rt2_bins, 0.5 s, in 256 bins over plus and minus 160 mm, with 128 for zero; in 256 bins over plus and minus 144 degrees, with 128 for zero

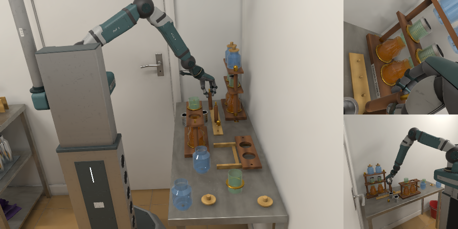R 319 -562 168, -14 -12 -98, 61 -79 1, 15, tips 15 31 124, 23 61 125, 6 60 125. Base. Camera -1315 -474 847, 90 7 -43, 4 -100 -9

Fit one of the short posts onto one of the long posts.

0 38 139 176 128 128 119 254 128 131 127 128 126 128 128 126 127 128 128 128
